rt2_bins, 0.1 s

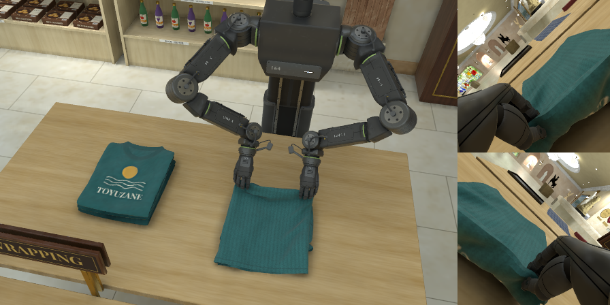R 432 -110 870, 17 -1 -98, 98 -1 17, 2, tips 12 27 104, 19 41 105, 3 42 107, -11 40 103, -23 40 92. L 434 96 869, 17 -1 -98, -98 0 -17, 2, tips 12 -26 104, 18 -41 105, 3 -41 107, -11 -40 103, -23 -40 92. Base. Camera 1426 0 2055, -69 -12 -71, -19 98 1

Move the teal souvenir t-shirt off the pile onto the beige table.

0 124 128 125 128 129 128 255 128 128 128 128 128 128 128 128 128 128 128 128 128 128 128 124 128 125 128 129 128 255 128 128 128 128 128 128 128 128 128 128 128 128 128 128 128 128 128 128
